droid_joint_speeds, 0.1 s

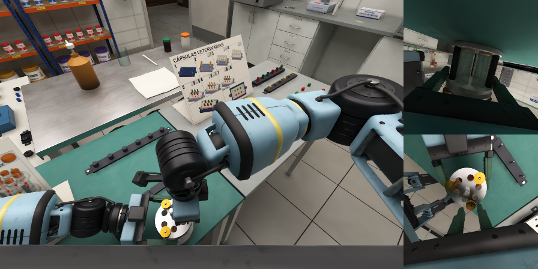R joints 101 7 -97 117 -94 83 -167, 277 34 126, 0 1 -100, 99 12 0, 28. L joints 68 61 -106 123 -3 17 -134, 272 75 61, 4 -97 -26, 100 4 1, 94. Torso joints 497. Base. Head 0 47. Camera 120 0 561, 68 0 -73, 0 -100 0

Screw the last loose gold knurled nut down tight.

[-0.12, -0.01, -0.11, -0.05, -0.14, -0.07, -0.02, 0.74, -0.03, -0.01, 0.00, -0.02, 0.01, 0.01, -0.01, 0.23, 0.005, 0.000, 0.000, 0.00, 0.00, 0.00]
